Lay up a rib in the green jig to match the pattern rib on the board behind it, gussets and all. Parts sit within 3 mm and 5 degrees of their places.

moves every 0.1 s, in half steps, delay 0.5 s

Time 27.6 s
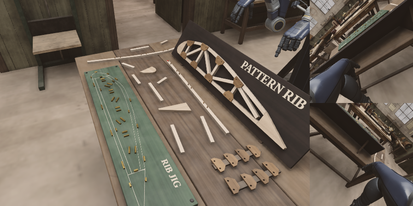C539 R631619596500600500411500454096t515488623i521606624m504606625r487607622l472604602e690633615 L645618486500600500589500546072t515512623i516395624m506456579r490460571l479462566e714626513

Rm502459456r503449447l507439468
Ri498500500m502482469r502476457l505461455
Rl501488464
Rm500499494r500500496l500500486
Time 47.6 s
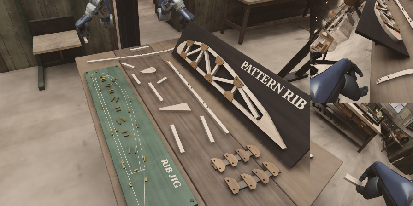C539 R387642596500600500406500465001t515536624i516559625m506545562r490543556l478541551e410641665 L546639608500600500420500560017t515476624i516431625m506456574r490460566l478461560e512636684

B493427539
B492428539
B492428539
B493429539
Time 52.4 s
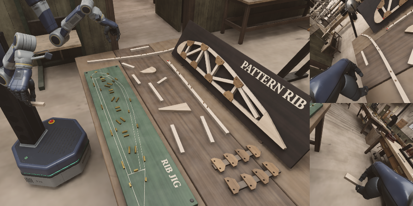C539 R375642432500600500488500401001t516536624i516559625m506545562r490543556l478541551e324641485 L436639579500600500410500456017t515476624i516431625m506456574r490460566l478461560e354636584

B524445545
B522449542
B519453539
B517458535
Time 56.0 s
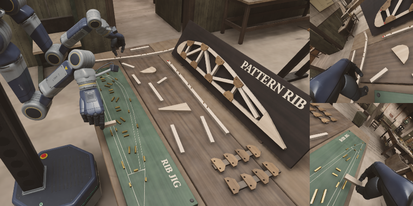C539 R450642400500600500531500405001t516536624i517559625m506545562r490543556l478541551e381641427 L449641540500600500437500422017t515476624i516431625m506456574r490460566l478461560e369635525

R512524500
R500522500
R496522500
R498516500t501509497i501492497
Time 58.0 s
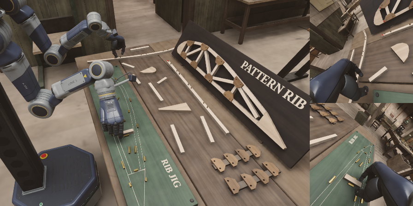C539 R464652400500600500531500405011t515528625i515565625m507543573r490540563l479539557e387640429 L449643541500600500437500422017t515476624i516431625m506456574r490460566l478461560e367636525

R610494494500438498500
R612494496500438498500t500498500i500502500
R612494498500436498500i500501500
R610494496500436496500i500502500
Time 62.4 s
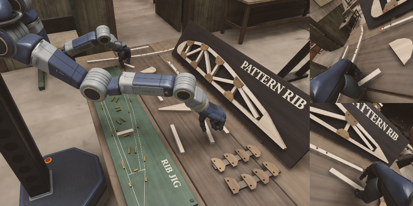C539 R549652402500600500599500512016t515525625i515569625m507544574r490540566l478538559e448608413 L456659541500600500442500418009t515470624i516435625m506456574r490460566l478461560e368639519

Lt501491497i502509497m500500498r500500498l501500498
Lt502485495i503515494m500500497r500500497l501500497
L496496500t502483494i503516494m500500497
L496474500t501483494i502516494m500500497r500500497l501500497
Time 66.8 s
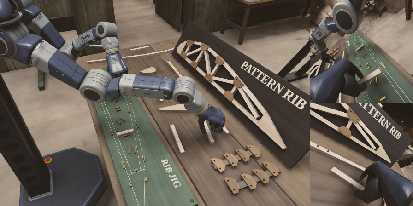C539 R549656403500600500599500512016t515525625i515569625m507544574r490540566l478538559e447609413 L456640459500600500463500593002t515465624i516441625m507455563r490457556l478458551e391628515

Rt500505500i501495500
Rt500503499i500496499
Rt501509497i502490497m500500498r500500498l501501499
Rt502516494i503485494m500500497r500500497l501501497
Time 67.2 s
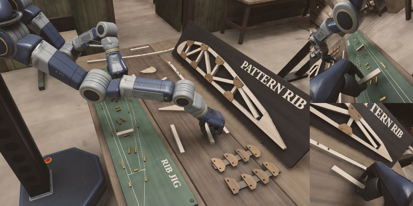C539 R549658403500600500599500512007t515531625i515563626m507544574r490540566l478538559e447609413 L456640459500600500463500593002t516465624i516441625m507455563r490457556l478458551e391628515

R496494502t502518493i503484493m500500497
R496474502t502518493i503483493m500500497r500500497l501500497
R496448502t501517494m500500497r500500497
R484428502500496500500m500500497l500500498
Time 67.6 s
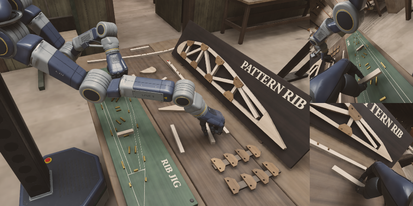C539 R549658403500600500599500512003t515534625i516560626m507544574r490540566l478538559e447609413 L455640459500600500463500593002t516465624i516441625m507455563r490457556l478458551e391628515

R462426506500492500500t502517494m500500497r500500497l500500498
R428452512500484500500
R396478516500478502500m500500497r500501497l500501498
R380494516500474502500
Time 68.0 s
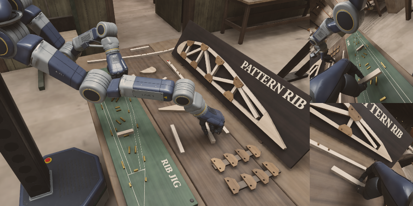C539 R549656403500600500599500512001t515536624i517559625m507544571r490540563l479539556e447609413 L456641459500600500463500593002t516465624i516441625m507455563r490457556l478458551e391628515

R378498518500474502500t504517494m500500497r500501498
R380502518502474502500m500501498r500501498l500501499
R380500520502472502500
R378500518500472502500
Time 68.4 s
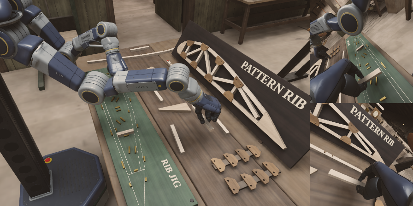C539 R544643404501600500599499516000t514536624i518559625m507544567r490540560l479539554e444614415 L456640459500600500463500593002t516465624i516441625m507455563r490457556l478458551e391628515

R378500518500472502500t504517494m500501499r499502499l500501499
R378500518500474502500
R380500518502474502500
R382502518502474502500
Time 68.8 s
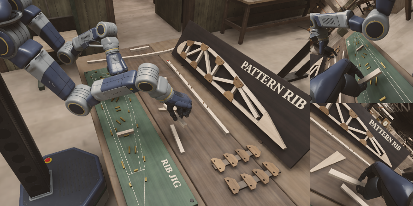C539 R516642408501600500593499536001t515536624i518559625m507544564r490541557l478541552e428628417 L455640459500600500463500593002t516465624i516441625m507455563r490457556l478458551e391628515

R390506516500476504500
R422522512500482502500
R458536506502490502500
R484526502
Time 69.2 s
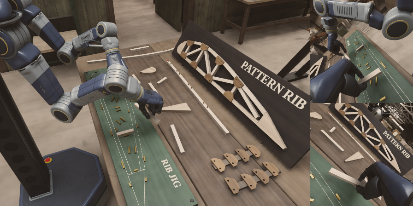C539 R494642412502600500585499552001t515536624i518559625m507545563r490542556l478542551e412637417 L455640459500600500463500593002t516465624i516441625m507455563r490457556l478458551e391628515

hold
R498500502
Rt505517494
L498498498
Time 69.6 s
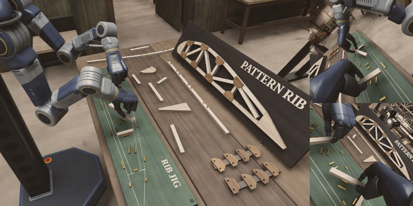C539 R469644416501600500574499567001t516536624i518559625m507546562r490543556l478542551e397641418 L455640459500600500463500593002t516465624i516441625m507455563r490457556l478458551e391628515

R496502500500510500500 L504498482
R494506500500518500500 L512498460
R494512502498516500500 L522498438
R496516502498510500500 L528498428
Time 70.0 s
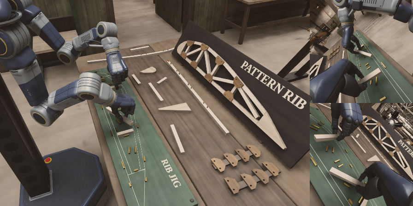C539 R467648416500600501573499568001t516536624i518559625m507546562r490543556l478542551e394641419 L456641459500600500463500593002t516465624i516441625m507455563r490457556l478458551e391628515

R500514498 L524498438
R502508496 L516498456498500498500
R502508498 L506498478
R498512500t501513496i501487496 L500498494
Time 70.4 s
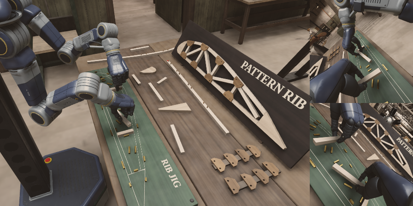C539 R467648416500600501577500564002t518536624i518559625m507546562r490543556l478542551e391641419 L457640456500600500463500593002t516465624i516441625m507455563r490457556l478458551e393626513

R496510502t500504499i500495499
R496506502t500499500i500501500
R498506502500500500500t501498500i500502500 Lt501484495i503517494
Rt501497500i500503500
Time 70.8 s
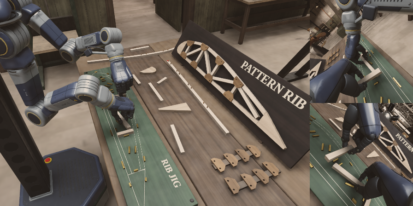C539 R467652415500600500580500559002t519536624i518559625m507546562r490543556l478542551e388642419 L462640441499600500464499593002t516465624i516441625m507455563r490457556l478458551e399620507

Rt500497500i500504500
Rt500497500
R496496500t500497500m500500501r500499501l500500501
Rt499498500i499501500m500499505r500498504l501498503
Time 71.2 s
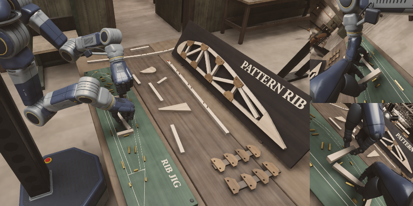C539 R467653415500600500580500559003t518534625i518560626m507546562r490543556l478542551e387642419 L463640440500600500464500593002t516465624i516441625m507455563r490457556l478458551e399620506

Rt498499500i498501500m500499506l500499503
R498494500t497499500m500500506r500499507l500499504
R500474500m500500506r500499505l500499502
R506454498500502500500i499501500m500499504r500499504l501498504
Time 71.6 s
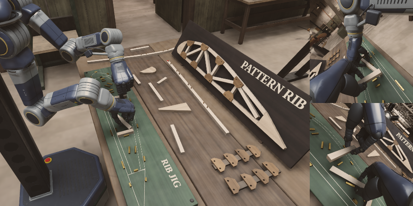C539 R467654415500600500580500559009t518531625i518564626m507546562r490543556l478542551e387642420 L463640440500600500464500593002t515465624i516442626m507455562r490457556l478458551e399620506

R530448488500508500500t499499500m499499504r500500502
R560454474500514500500t499498500i499501500r500500502l501500504
R584472462500520500500r500500502l501500502
R596490456500524500500t500498500i500501500m500500501
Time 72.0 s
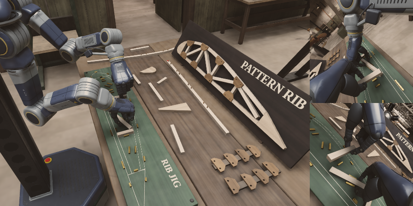C539 R467653415500600500580500559011t517529625i516565626m507545568r490541560l478541554e387642419 L463640440500600500464500593002t515465624i516442626m507455562r490457556l478458551e399620506

R602496456500524500500
R602498456500524498500t500498500i500502500
R602498454498524498500t500499500
R600500454498524498500t500499500
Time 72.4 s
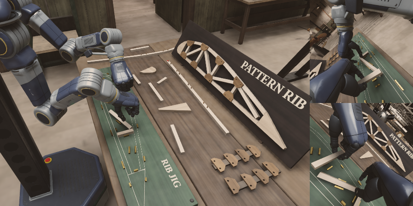C539 R474644412500600500584500555012t515528625i515566626m506544574r490540565l478539558e400640418 L463640441500600500464500593002t515465624i516442626m507455562r490457556l478458551e399620506

R592510460498522498500
R578524466498520498500
R548536478498514498500
R518542492i500501500
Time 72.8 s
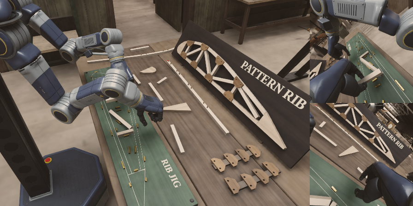C539 R496642402499600501592500539015t515526625i515567626m506544574r490540566l479539559e417635415 L463640440500600500464500593002t515465624i516442626m507455562r490457556l478458551e399620506

R502528500
R498510502
hold
hold
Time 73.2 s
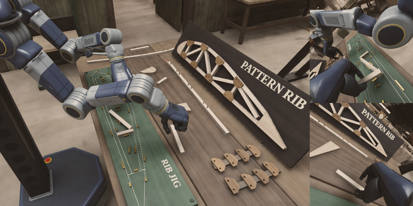C539 R517645393499600500597501524016t515525625i515568626m506544575r490540566l479539559e430627413 L463640440500600500464500593002t515465624i516442626m507455562r490457556l478458551e399620507

hold
hold
R492472504
R480450508500496500500i499499500
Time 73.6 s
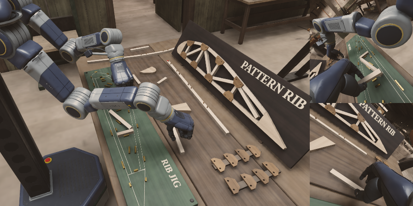C539 R520651392500600500598500521016t515525625i515569626m506544575r490540566l479539559e429627413 L463640440500600500464500593002t515465624i516442626m507455562r490457556l478458551e399620507

R448454524500484498500
R414472538500474500500t501501500i500499500
R396486546500470500500t500501500
R390494548502468500500i500499500
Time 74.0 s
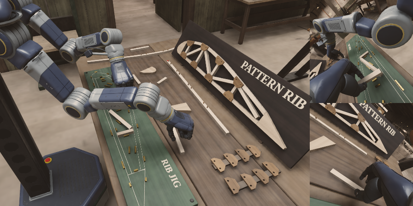C539 R520651392500600500598500521016t515525625i515569626m506544575r490540566l479539559e429627413 L463640440500600500464500593002t515465624i516442626m507455562r490457556l478458551e399620507

R388500548502468502500t500501500
R390500548500468502500t500502500i500497500 Lt503484494
R392500548500468502500t500501500i500498500
R398504546502468502500
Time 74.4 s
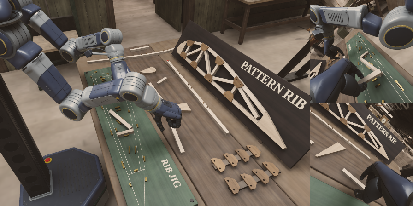C539 R507643398501600499594499534016t515525625i515569626m506544574r490540566l479539559e425630414 L463640440500600500464500593002t515465624i516442626m507455562r490457556l478458551e399620506

R422516534502476502500
R450526522500486502500
R476520512
R492506504
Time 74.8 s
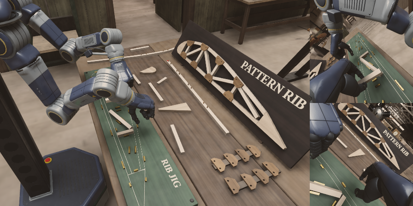C539 R483642408501600499584499555013t515527625i515567626m506544574r490540566l479539559e410637416 L463640440500600500464500593002t516465624i516442626m507455562r490457556l478458551e399620506

hold
hold
hold
hold
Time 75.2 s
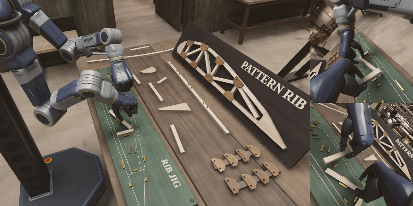C539 R470645414501600500575500566013t515527625i515566626m506544574r490540566l479539559e397641418 L463640440500600500464500593002t516465624i516442626m507455562r490457556l478458551e399620506

R498514502
R498530502500498500500
R496534500
R496526500500500500500
R498514500
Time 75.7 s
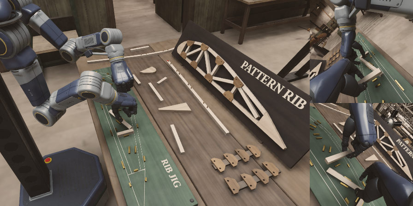C539 R469646415500600500574500567013t515527625i515566626m506544574r490540566l479539559e396641418 L463640440500600500464500593002t516465624i516442626m507455562r490457556l478458551e399620506

hold
hold
Rt500504500i500494500
Rt500505500
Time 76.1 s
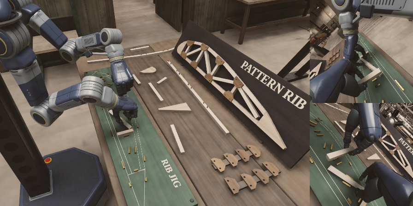C539 R469652415500600500574500568013t515527625i515566626m506544574r490540566l479539559e393641419 L463640440500600500464500593002t516465624i516442626m507455562r490457556l478458551e399620506

Rt500505500i501493500
Rt500505500i501493500
Rt500503499i500495499
Rt501510497i501489496m500500498r500500498l500500499
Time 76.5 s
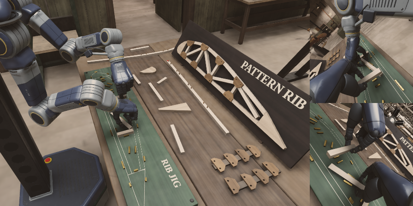C539 R469654414500600500574500567013t515527625i515566626m506544574r490540566l479539559e392641419 L463640440500600500464500593002t516465624i516442626m507455562r490457556l478458551e399620506

Rt502516494i503484493m500500497r500500497l500500497
R498488502t502518494i503484493m500500497l501500497
R496478502t502517494i503484494m500500497r500500497
R496472502m500500497r500500497l501501497
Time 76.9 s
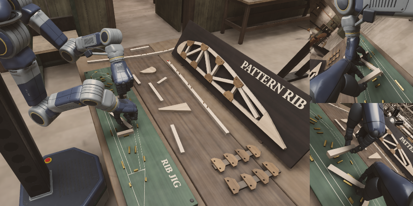C539 R469653414500600500574500567006t515531625i516561627m506544574r490540566l479539559e392641419 L463640440500600500464500593002t516465624i516442626m507455562r490457556l478458551e399620506

R498476500m500500497
R498484500t501515495m500500497r500500497l500500498
Ri502483493m500500497r500501497l500500498
Lt501484494i503517493
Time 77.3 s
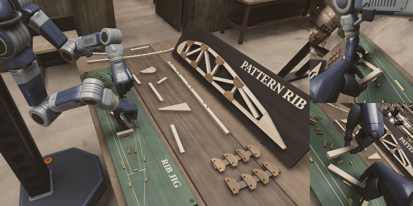C539 R469652415500600500574500567002t515534624i516558625m506544572r490540563l479539557e392641419 L463640440500600500464500593002t516465624i516442626m507455562r490457556l478458551e399620506

Rt502515495m500500497r500501498l500501498
hold
Rm500500497r500501498l500501499
hold
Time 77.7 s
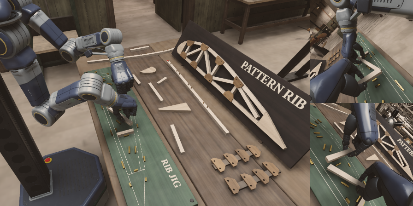C539 R469648414500600500574500567002t515534623i517558626m506544568r490540560l479540554e395641418 L463640440500600500464500593002t516465624i516442626m507455562r490457556l478458551e399620506

R498500502
Rm500501499r500501499l500501499
hold
hold
R496504502500502500500
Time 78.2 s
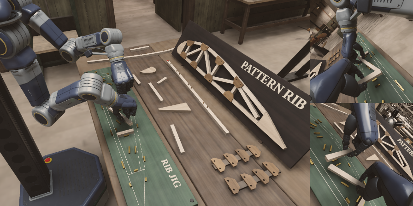C539 R469648414500600500574500567002t515534623i516558625m506544564r490541557l478541552e395641418 L463640440500600500464500593002t515465624i516442625m507455562r490457556l478458551e399620506

R492512502500506500500
R492514502
R496514500
R500512498
R502508496
R502508496
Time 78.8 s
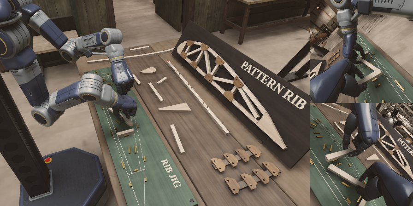C539 R469649415500600500575500566002t515534623i516558625m506545563r490542556l478542551e395641418 L463640440500600500464500593002t515465624i516442625m507455562r490457556l478458551e399620506

R500512498
hold
hold
R496500502
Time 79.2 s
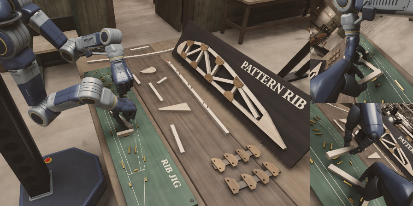C539 R468652414500600500576500565002t515534623i516558625m506545563r490542556l478542551e391641419 L463640440500600500464500593002t515465624i516442625m507455562r490457556l478458551e399620506

hold
Rt502511497i502487496 L498502502
Rt501504499i501496499 L496516502
Rt500499500i500501500 L496530504
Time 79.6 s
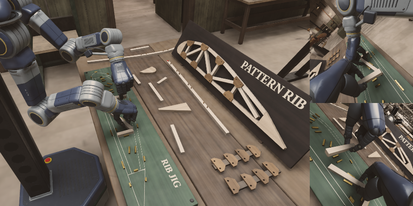C539 R469654414500600500576500565002t515534623i516558625m506545563r490542556l478542551e391641419 L463640440500600500464500593002t515465624i516442625m507455562r490457556l478458551e399620506

Rt500498500i500502500 L498536504500498500500
Rt500497500i499503500 L498532504t503484495i502516494
Rt500496500i499504500 L498518502
hold
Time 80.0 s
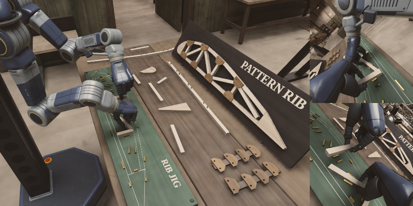C539 R469654414500600500576500565002t515534624i516558625m506545563r490542556l478542551e391641419 L463640440500600500464500593002t515465624i516442625m507455562r490457556l478458551e399620506

Rt500499500i499504500
R498496500t500501500i499504500
R500476500
R504454500500502500500t501500500i500504500m500500502r500499502l500499501
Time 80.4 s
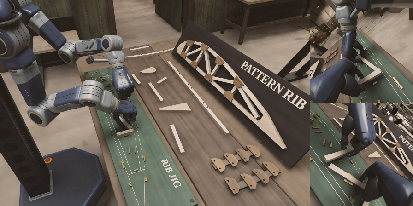C539 R469654414500600500576500565006t515531624i516560625m506545563r490542556l478542551e391641419 L463648441500600500463500593002t516465624i516442625m507455562r490457556l478458551e396623507

R526444490500508500500t500499500i500501500m500499505r500499504l500499503
R552446478500516500500t500497500i500501500m500497506l501498506
R578464466500522500500m500500505r500499506l500499504
R594484460500526500500t500497501i500501500m500500504
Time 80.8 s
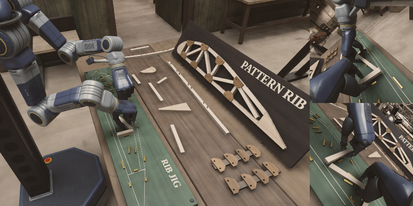C539 R469654414500600500576500565010t515530624i515564625m506545563r490542556l478542551e391641419 L463648441500600500463500593002t516465624i516442625m507455562r490457556l478458551e396623507

R600492458500528498500m500501504r500499505l500500502
R600492458500530498500t500498500i500501500m500501503r500500502
R598492458498530498500t500499500i500501500m500500502r500500502 Lt501484494
R596494458498528498500t500499500i500501500m500500502l500500502
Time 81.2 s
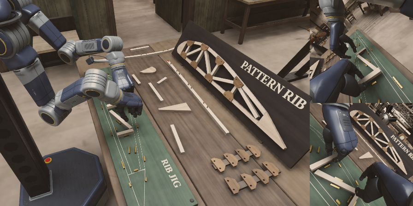C539 R477643410500600500581500559011t515528624i515567625m506543568r490541560l478540555e402640417 L463648441500600500463500593002t516465624i516442625m507455562r490457556l478458551e396623507

R586494462498526498500t500499500
R572494468498522498500m500500502l501499502
R550496478498514498500
R530498488498510498500
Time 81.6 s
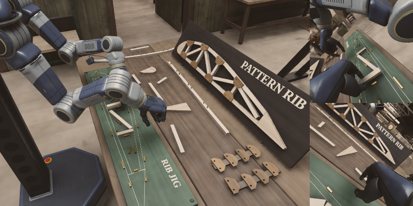C539 R499641401499600501591500540015t515526624i515568625m507544572r490540565l478540557e419634415 L463648441500600500463500593002t516465624i516442625m507455562r490457556l478458551e396623507

R512498496
hold
R498498502500500498500
hold
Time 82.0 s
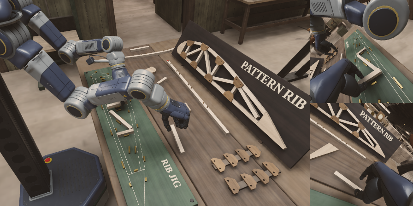C539 R517640393499600501597501524017t515525624i515569626m507544574r490540566l479539559e431626412 L463648441500600500463500593002t516465624i516442625m507455562r490457556l478458551e396623507

R496502500
R496522500 L496504506
R498542500 L496508510
R498548502 L496512510
R496542502 L498512504
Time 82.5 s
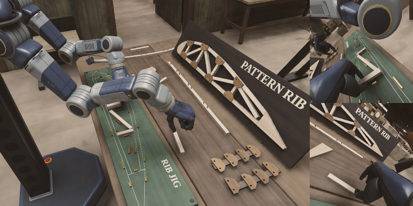C539 R520640392500600500598500521017t515525624i515569626m507544574r490540566l479539560e433624412 L463648441500600500463500593002t516465624i516442625m507455562r490457556l478458551e396623507

R496526502 L498510498
L500508494
L500510496
L498512500t500488496i502512495
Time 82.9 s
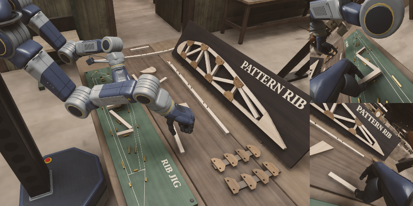C539 R520645392500600500598500521017t515525624i515569626m507544574r490540566l479539560e431626412 L463650442500600500463500593002t516465624i516442625m507455562r490457556l478458551e395624508

L496508502t500496499i501504499
Lt500501500i500499500
Lt500502500i500498500
Lt500503500i499497500
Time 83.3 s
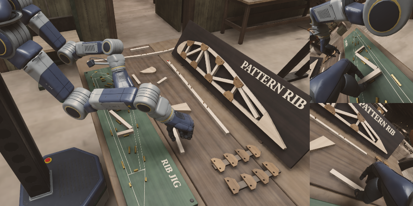C539 R520651392500600500598500521017t515525624i515569626m507544574r490540566l479539560e429627412 L463652442500600500463500593002t516465624i516442625m507455562r490457556l478458551e395624508

Lt500504500i499497500
Lt500504500i499496500m500501505r500502504l501502502
Lm500501504r500501504l500501503
Lm500501508r500502507l501502505
